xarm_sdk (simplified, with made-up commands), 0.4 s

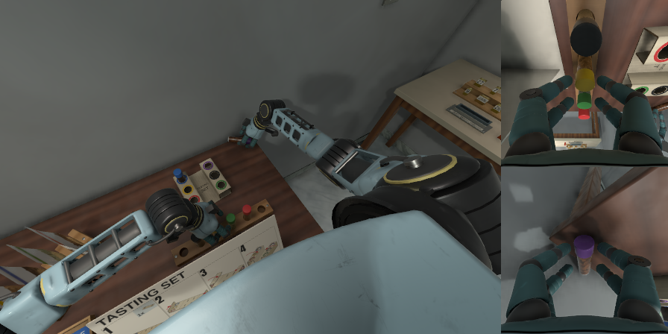R 602 -322 808, 39 27 -88, -75 65 -14, 36, tips 18 -26 131, 19 26 131, -19 26 131, -19 -26 131. L 314 -58 886, -1 -34 -94, 100 -4 0, 33, tips 19 25 131, 19 -24 131, -19 -24 131, -19 24 131. Base. Camera 113 -39 1472, 45 -29 -84, -54 -84 0
right.set_servo_cartesian([601.9, -321.9, 808.4, -171.1, 27.0, -127.0])
right.set_gripper_position(274)
right.move_thumb(18.4, -26.2, 130.8)
right.move_index(18.6, 25.9, 131.2)
right.move_middle(-18.6, 26.1, 131.1)
right.move_ring(-18.6, -26.2, 131.2)
left.set_servo_cartesian([313.7, -57.9, 886.2, 179.8, 20.1, 87.8])
left.set_gripper_position(250)
left.move_thumb(18.6, 24.7, 131.0)
left.move_index(18.6, -24.3, 131.3)
left.move_middle(-18.6, -24.0, 130.8)
left.move_ring(-18.6, 23.9, 130.5)
base.move(0.0, 0.0, 0.0)

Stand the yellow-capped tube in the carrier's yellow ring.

right.set_servo_cartesian([602.0, -322.0, 808.4, -171.1, 27.0, -127.0])
right.set_gripper_position(185)
right.move_thumb(18.4, -20.4, 130.8)
right.move_index(18.6, 19.0, 131.2)
right.move_middle(-18.6, 19.1, 131.1)
right.move_ring(-18.6, -19.2, 131.2)
left.set_servo_cartesian([313.8, -57.8, 886.2, 179.8, 20.2, 87.8])
left.set_gripper_position(252)
left.move_thumb(18.5, 25.0, 131.0)
left.move_index(18.6, -24.7, 131.2)
left.move_middle(-18.6, -23.9, 130.7)
left.move_ring(-18.6, 23.6, 130.7)
